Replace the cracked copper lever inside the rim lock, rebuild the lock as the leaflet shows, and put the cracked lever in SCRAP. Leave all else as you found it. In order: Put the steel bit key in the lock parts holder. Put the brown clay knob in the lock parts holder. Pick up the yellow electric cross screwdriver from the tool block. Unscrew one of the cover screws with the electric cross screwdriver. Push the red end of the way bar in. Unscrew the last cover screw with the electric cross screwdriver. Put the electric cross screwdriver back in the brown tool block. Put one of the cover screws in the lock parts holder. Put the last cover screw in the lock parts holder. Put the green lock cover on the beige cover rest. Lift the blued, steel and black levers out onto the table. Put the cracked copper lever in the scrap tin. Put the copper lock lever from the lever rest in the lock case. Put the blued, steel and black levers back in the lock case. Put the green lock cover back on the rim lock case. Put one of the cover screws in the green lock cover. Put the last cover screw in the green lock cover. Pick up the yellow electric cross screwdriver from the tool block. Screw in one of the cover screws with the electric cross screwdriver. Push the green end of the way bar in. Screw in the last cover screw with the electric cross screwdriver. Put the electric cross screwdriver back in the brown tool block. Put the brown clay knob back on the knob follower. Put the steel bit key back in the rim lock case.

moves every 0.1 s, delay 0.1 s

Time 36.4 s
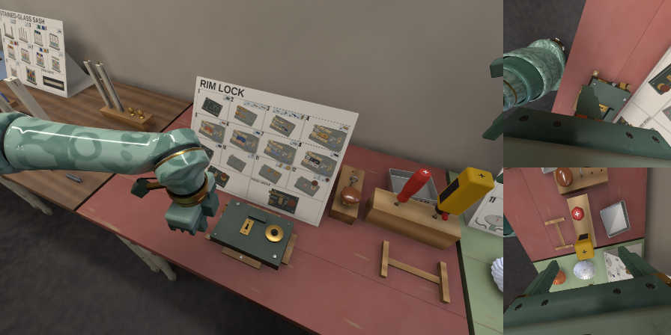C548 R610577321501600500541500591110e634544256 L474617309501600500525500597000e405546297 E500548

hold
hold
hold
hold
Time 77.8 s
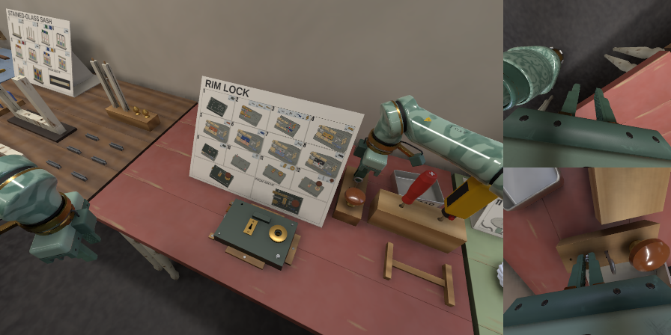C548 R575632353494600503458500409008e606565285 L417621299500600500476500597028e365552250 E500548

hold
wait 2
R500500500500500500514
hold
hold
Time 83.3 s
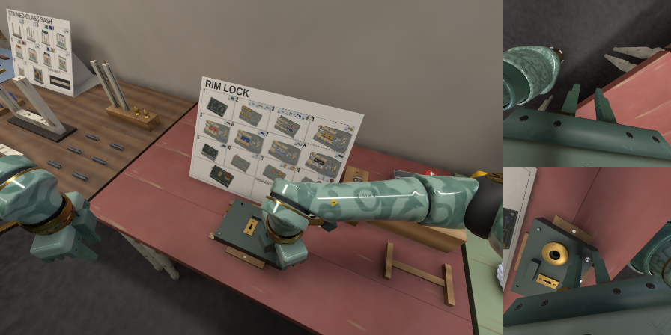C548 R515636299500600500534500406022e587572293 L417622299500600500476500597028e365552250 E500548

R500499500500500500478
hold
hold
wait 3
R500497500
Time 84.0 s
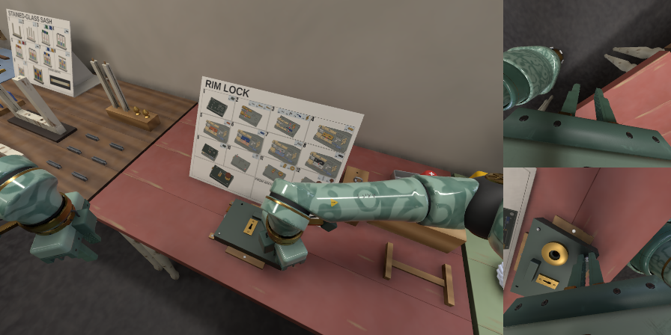C548 R515636299500600500534500406008e587572293 L417622299500600500476500597028e365552250 E500548

R500494500
R500489499
R501486499
R504483501500497500500
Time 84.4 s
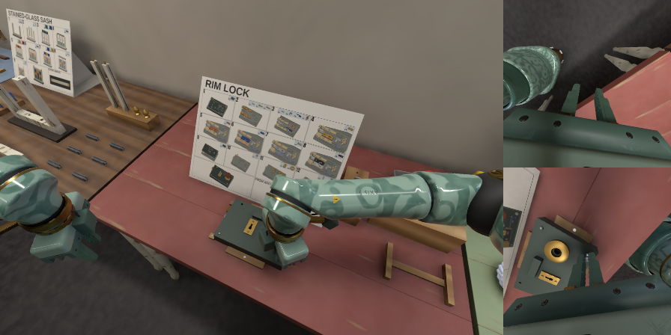C548 R515633299500600500534500406008e587571294 L417622299500600500476500597028e365552250 E500548

R509482504500493500500
R519481510500485500500
R530480515500477500500
R539480519500471500500
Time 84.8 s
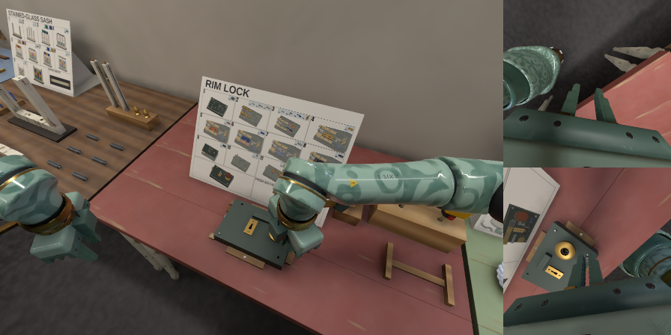C548 R521625302500600500548501413008e592565294 L417622299500600500476500597028e366552250 E500548

R543480522500468500500
R544480522500467500500
R544480522500466500500
R544480522500466499500
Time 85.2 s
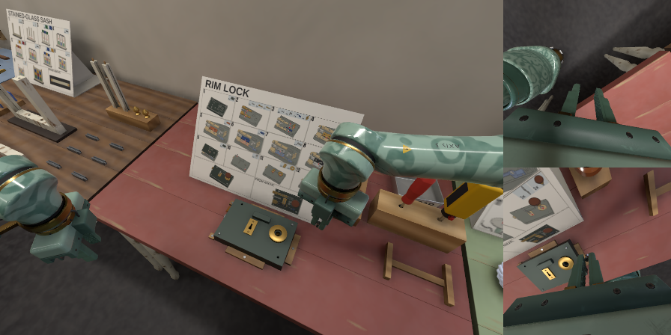C548 R541616312499600500586501450008e609550287 L417622299500600500476500597028e365552250 E500548

R544480523501466499500
R545480523501465500500
R545481523500465500500
R545484523500465500500
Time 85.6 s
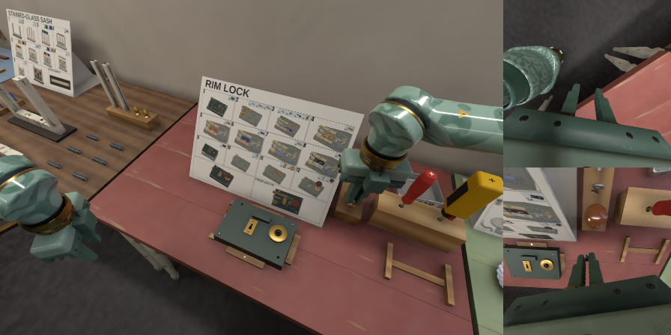C548 R560608322499600500600501498008e618541279 L417622299500600500476500597028e365552250 E500548

R543487525501465500500
R535491531501464499500
R527495537501463499500
R516504543501465499500
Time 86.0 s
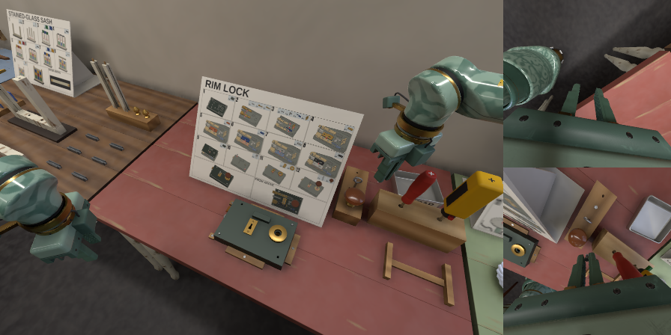C548 R576604336500600499587501549008e619537278 L417622299500600500476500597028e365552250 E500548

R508513545501467500500
R503526542502471499500
R502535537502475499500
R501539530502479499500
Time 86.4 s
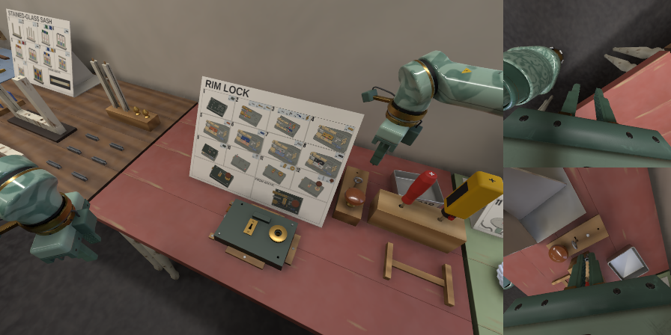C548 R579614353500600499559501581008e608541289 L417622299500600500476500597028e365552250 E500548

R500538525501483500500
R500530516501488500500
R499519508501493500500
R499509503
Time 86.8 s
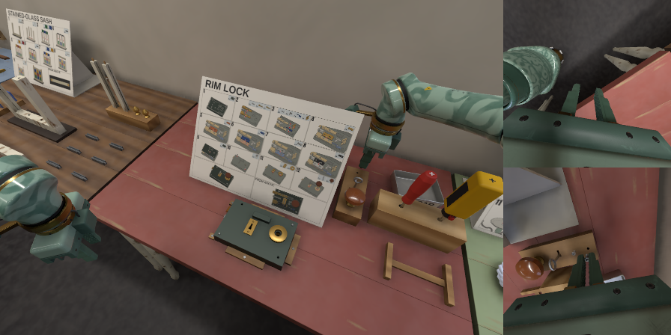C548 R579626360500600500543501590008e600548294 L417622299500600500476500597028e365552250 E500548

hold
hold
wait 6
R500501500
R500503500
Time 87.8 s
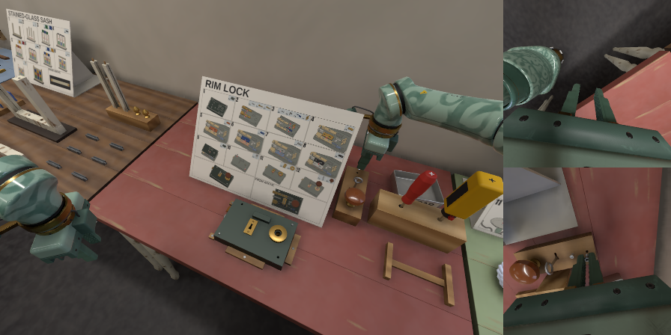C548 R579627361500600500543500590008e599549294 L417622299500600500476500597028e365552250 E500548

R499505499
R499505499
R500505499
R500505500
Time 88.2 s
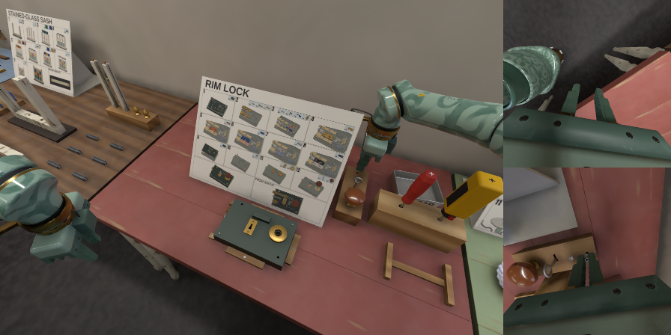C548 R579629361500600500543500590008e599550295 L417622299500600500476500597028e365552250 E500548

R500506500
R500505500
R500505500
R500504500
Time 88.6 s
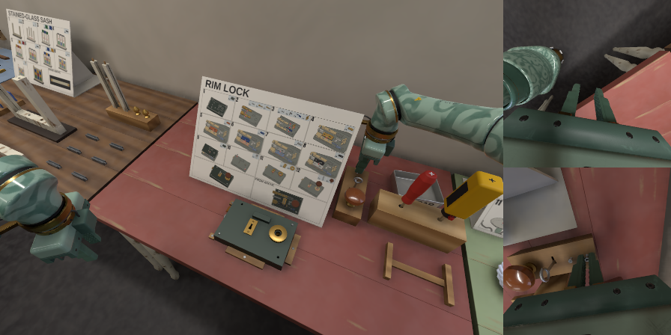C548 R579632361500600500543500590008e598552295 L417622299500600500476500597028e365552250 E500548

R500502499
hold
hold
hold
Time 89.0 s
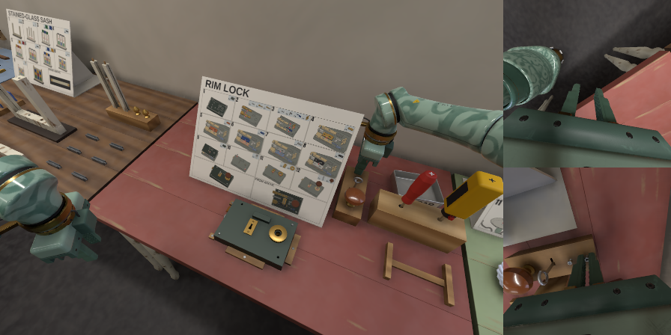C548 R579633361500600500543500590008e597552295 L417622299500600500476500597028e365552250 E500548

R500500500500500500514
hold
hold
R500499499
hold
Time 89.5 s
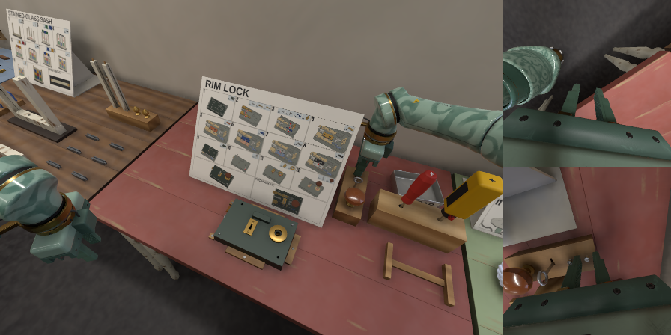C548 R579633361500600500543500590022e597552295 L417622299500600500476500597028e365552250 E500548

hold
hold
R500494500
R500487499
R499476497
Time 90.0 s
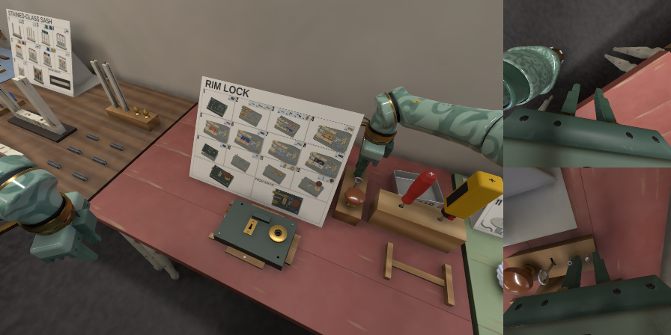C548 R579632361500600500543500590022e598552295 L417622299500600500476500597028e365552250 E500548

R499465496500500500510
R498456493
R497452489
R495455482
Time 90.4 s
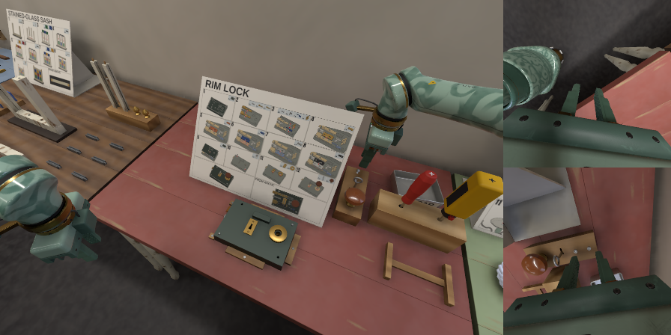C548 R578618359500600500543500590032e602544293 L417622299500600500476500597028e365552250 E500548

R492461474
R489471464
R486480457
R479486456
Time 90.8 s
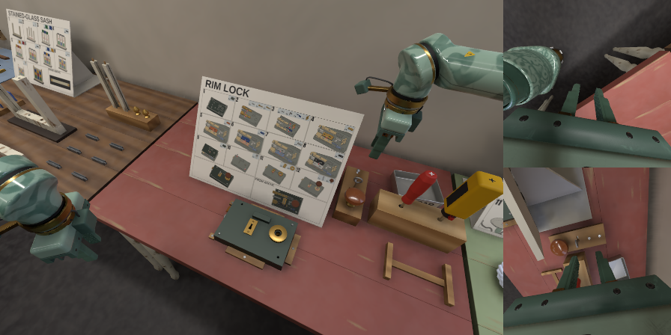C548 R574601347500600501543499590032e614533284 L417622299500600500476500597028e365552250 E500548

R472489461499499500500
R463494471e495493504
R455498481
R452508488
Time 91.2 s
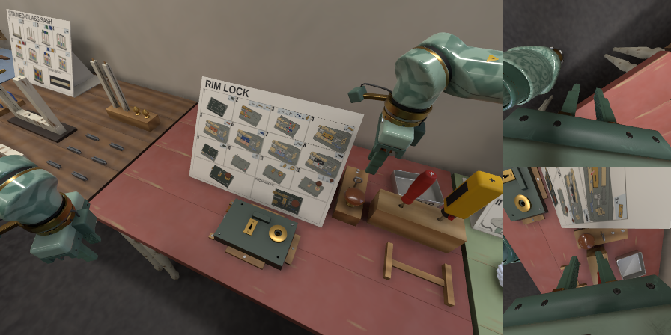C548 R564597334500600501542499591032e615531282 L417622299500600500476500597028e365552250 E500548

R453516491499500500500
R455525492
R456529492
R457531492
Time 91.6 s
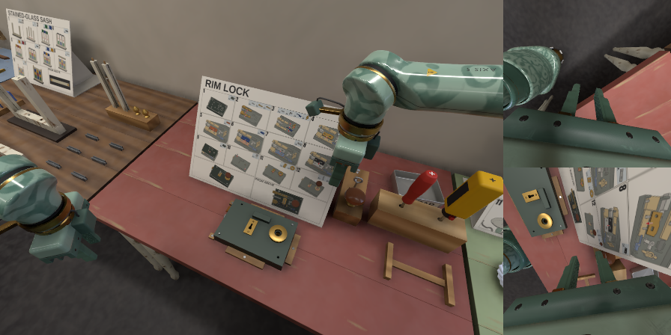C548 R542605329501600500542500591032e601536294 L417621299500600500476500597028e365552250 E500548

R457531493
R458531493
R458531493
R459531493
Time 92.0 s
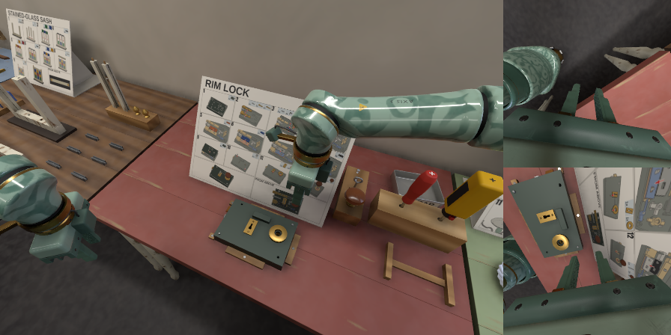C548 R523618325500600500542500591032e587545301 L417621299500600500476500597028e365552250 E500548

R463528493
R472521495
R482514497
R491507499
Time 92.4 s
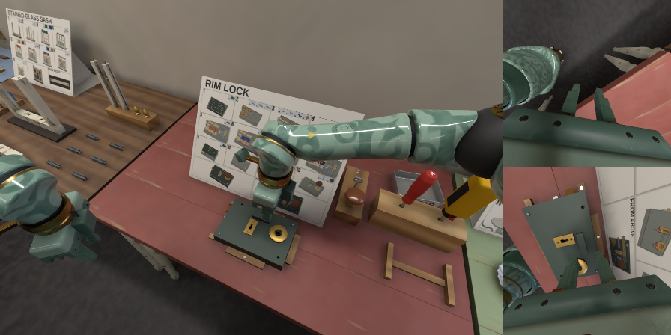C548 R509628323500600500542500591032e575551303 L417621299500600500476500597028e365552250 E500548

R497502499500500500500
hold
hold
hold
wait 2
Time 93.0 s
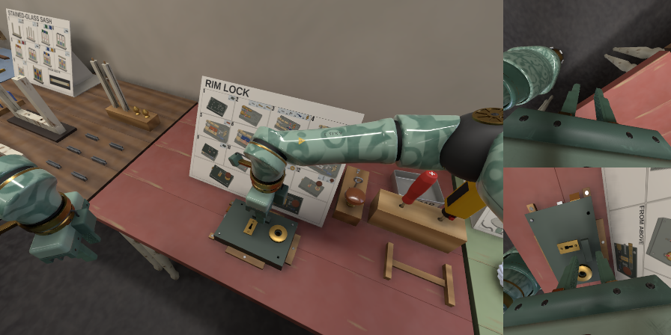C548 R508630323500600500542500591032e574552303 L417621299500600500476500597028e365552250 E500548

R501504500
R502509500
R502513500
R501514500
R500512500
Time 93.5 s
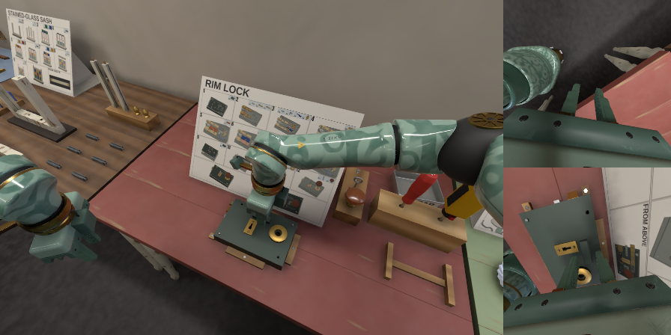C548 R508633323500600500542500591032e574554303 L417621299500600500476500597028e365552250 E500548

R500507500
R500503500
hold
hold
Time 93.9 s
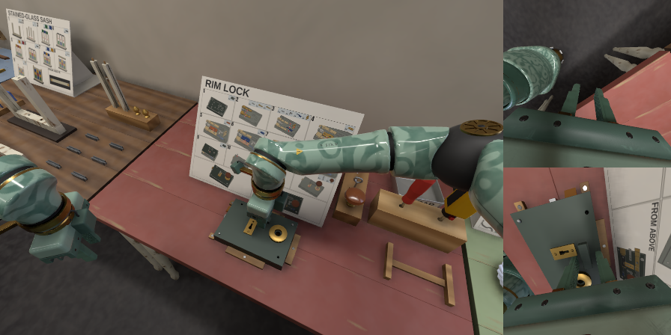C548 R508636323500600500542500591032e573556303 L417621299500600500476500597028e365552250 E500548

R500502499500500500468
hold
hold
hold
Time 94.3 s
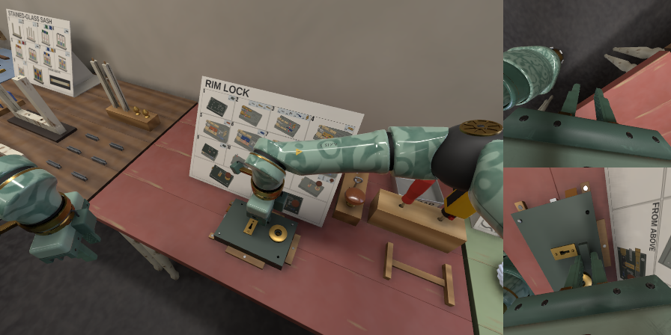C548 R508636323500600500542500591016e573556303 L417621299500600500476500597028e365552250 E500548

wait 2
R501499500
R501497500
R501492500
R501486499
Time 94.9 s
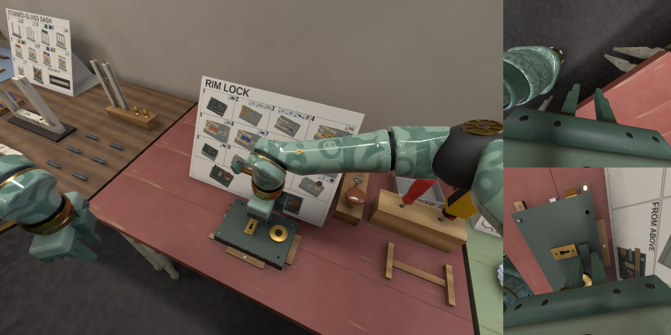C548 R508636323500600500542500591016e574556302 L417621299500600500476500597028e365551250 E500548

R504482497
R509483494
R521483487
R531484481
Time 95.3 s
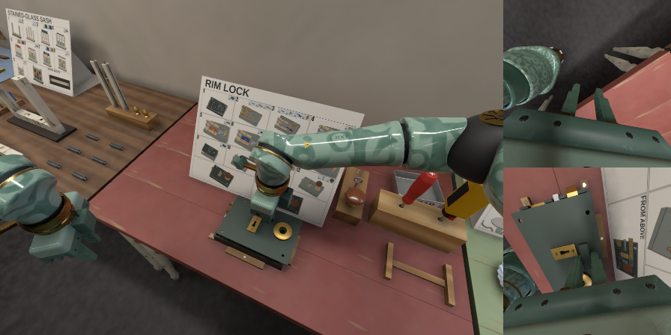C548 R513629320500600501542499591016e580551302 L417621299500600500476500597028e366551250 E500548

R540487476
R545489474
R546491472
R546492472
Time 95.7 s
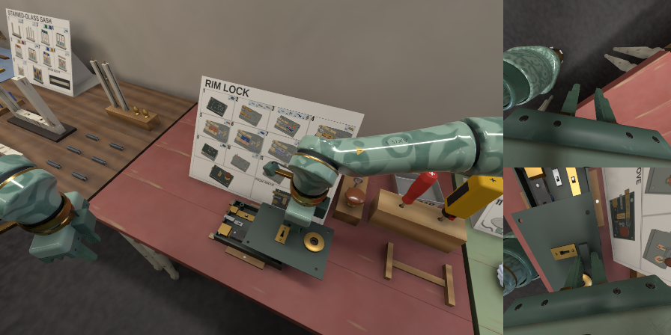C548 R531625310500600501542499591016e599547295 L417621299500600500476500597028e365552250 E500548

R546493472
R547495472
R547496472
R547498472
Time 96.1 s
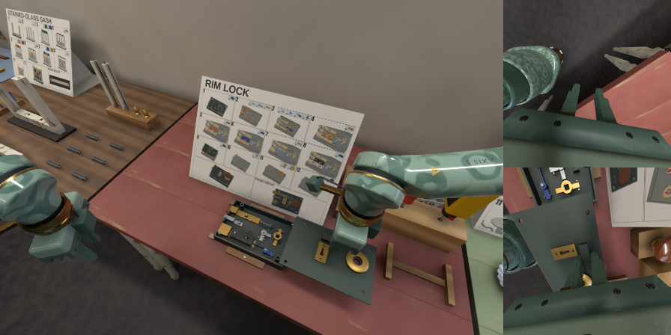C548 R548623300500600501542499591016e613545285 L417621299500600500476500597028e365552250 E500548

R547499472
R546500473
R546502472499501500500
R546504472
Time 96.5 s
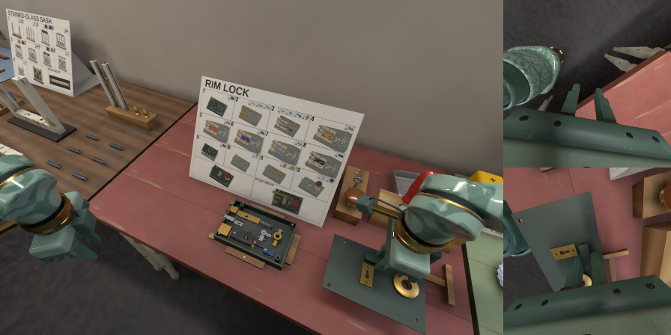C548 R570624287500600500542500591016e632543258 L417621299500600500476500597028e365552250 E500548

R545505473
R541505475
R532504480
R521502487
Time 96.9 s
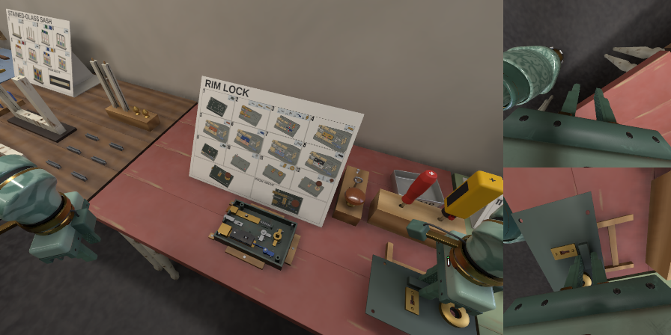C548 R586626279500600500543500591016e638544238 L417621299500600500476500597028e365552250 E500548

R510500494
hold
R500498499500500500500
hold
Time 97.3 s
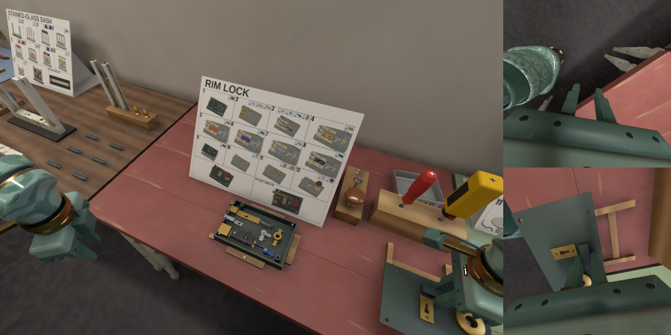C548 R590626276500600500543500590016e638544230 L417621299500600500476500597028e365552250 E500548

hold
hold
hold
R502501505
R505503511
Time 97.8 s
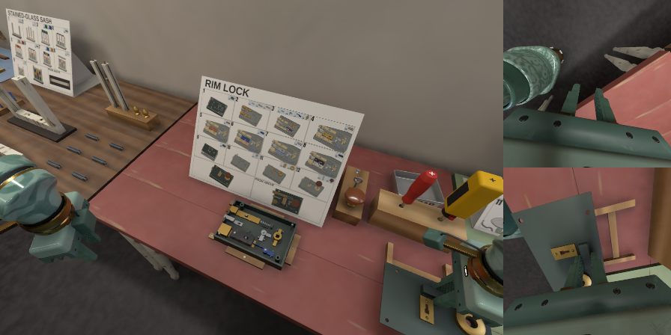C548 R590627277500600501543499590016e638544231 L417621299500600500476500597028e365552250 E500548

R508506517
R510508522
R512509524500499500500
R512509524
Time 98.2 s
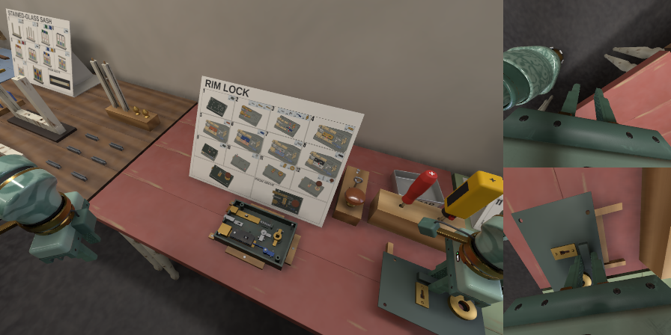C548 R594631286500600500542500591016e638544237 L417621299500600500476500597028e365552250 E500548

R510509520
R507508516
R504506509
R502504503
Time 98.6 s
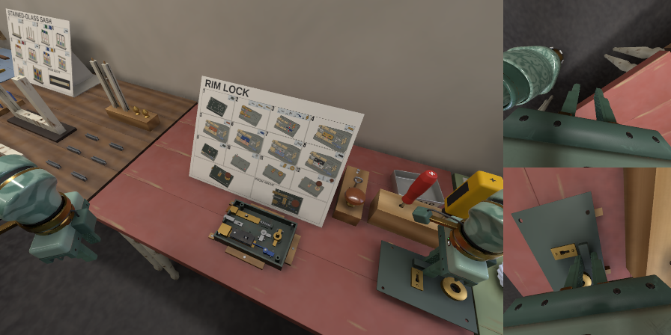C548 R597636292500600500542499591016e637544242 L417621299500600500476500597028e365552250 E500548

hold
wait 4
R499498499
hold
R499500499
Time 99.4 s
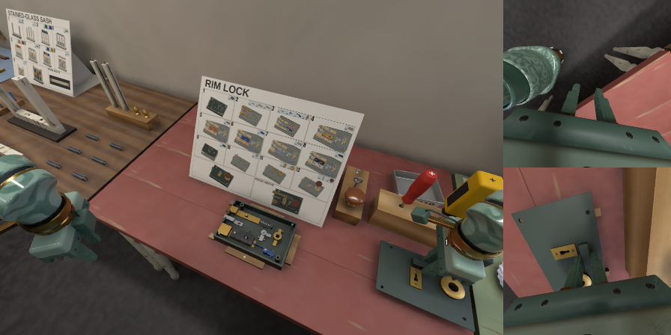C548 R598637293501600501542499591016e637545243 L417621299500600500476500597028e365552250 E500548

R500502500
R500504500
R500504499e499498505
R499502499
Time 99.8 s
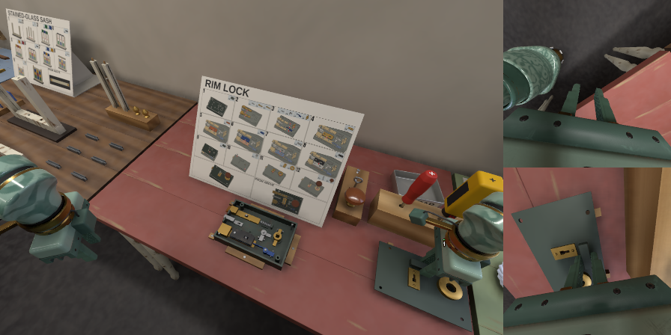C548 R598639293501600500542499591016e636545244 L417621299500600500476500597028e365552250 E500548

R500497499
R500497499
hold
hold
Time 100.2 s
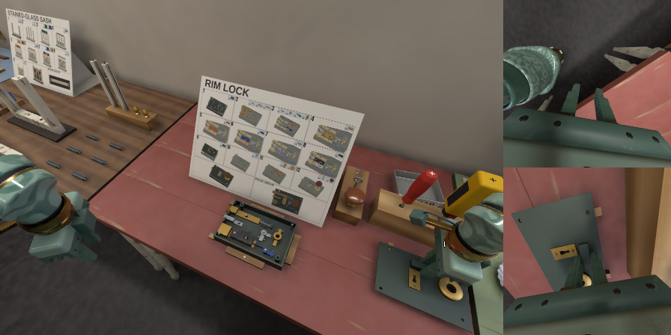C548 R598639293501600501542499591016e636544245 L417621299500600500476500597028e365552250 E500548

hold
hold
R500500500500500500516
hold
hold
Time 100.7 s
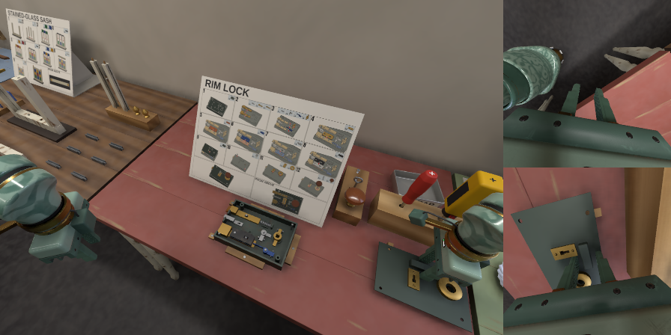C548 R598639293501600501542499591032e636544245 L417621299500600500476500597028e365551250 E500548

hold
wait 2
R500495499 L508499501500502500500
R500488499 L518499503500505500500
R499479499 L532498507500508500500
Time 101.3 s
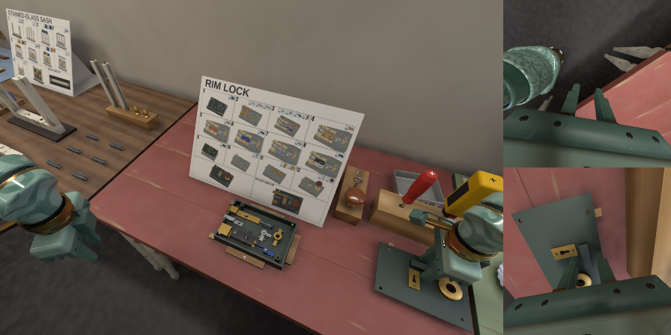C548 R598637293501600500542499591032e637544244 L420621299500600500478500598028e367553253 E500548

R500471500 L543498509500511500500
R500464499 L551500510500514500500
R500460499 L553502511500515500500
R498459499 L554504511500514500500
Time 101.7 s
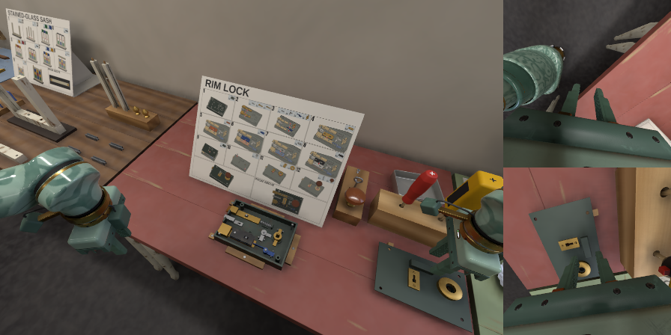C548 R598626293501600501542499591032e638543239 L435621302500600500492500600028e373558265 E500548

R496460501 L554505511500514500500
R488466507 L554507511501514500500
R478473513499499501496 L553509511501514499500
R467480519 L552512511500514499500
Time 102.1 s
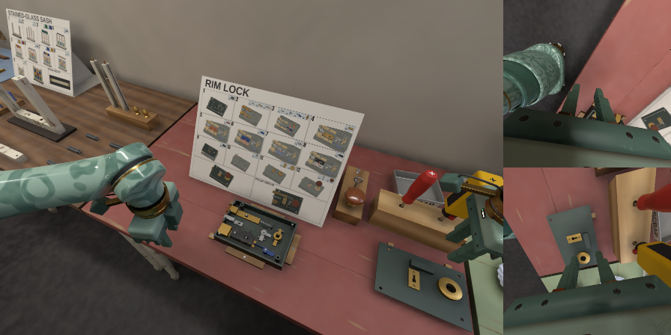C548 R594609295501600501542499591030e638540240 L461624308499600500516500599028e395565287 E500548

R460484522 L552513511500514499500
R459488523 L550514510501514500500
R462489522 L545513509501512500500
R470491517 L533511507500509499500
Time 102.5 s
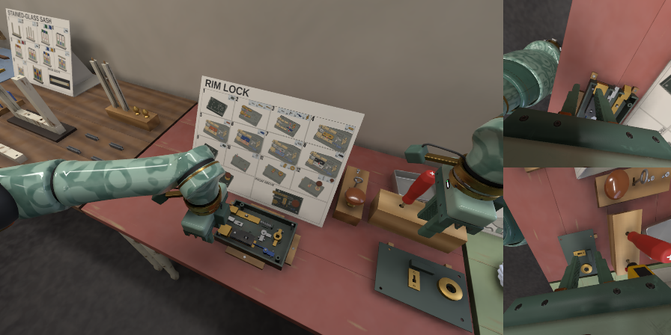C548 R580603303500600500541500591028e634537254 L480629312499600500534500594028e410568295 E500548

R481494511 L519508505500506499500
R490497505 L508504502
hold
hold
